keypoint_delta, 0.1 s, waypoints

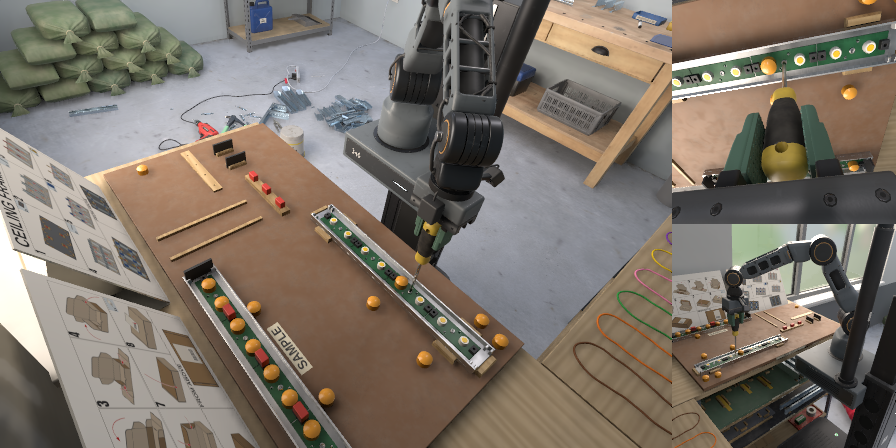R 211 473 465, 0 100 0, 64 0 -77, 31. Base. Camera 680, 6 71 70, 100 -9 0

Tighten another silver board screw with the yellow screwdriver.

R500503499526500502475500498
